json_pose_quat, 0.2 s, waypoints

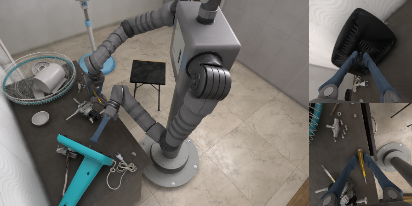R 521 -108 768, 15 -4 -99, -87 -48 -11, 25. L 475 244 860, 47 83 -30, 24 -45 -86, 17. Camera 293 672 1675, -10 -61 -79, -99 8 7
{"right": {"position": [0.521, -0.108, 0.768], "rotation": [0.020, -0.856, 0.511, -0.073], "gripper": 0.025}, "left": {"position": [0.475, 0.244, 0.860], "rotation": [0.526, -0.806, 0.029, -0.270], "gripper": 0.017}}

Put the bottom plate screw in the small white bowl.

{"right": {"position": [0.520, -0.108, 0.770], "rotation": [0.019, -0.857, 0.511, -0.072], "gripper": 0.026}}
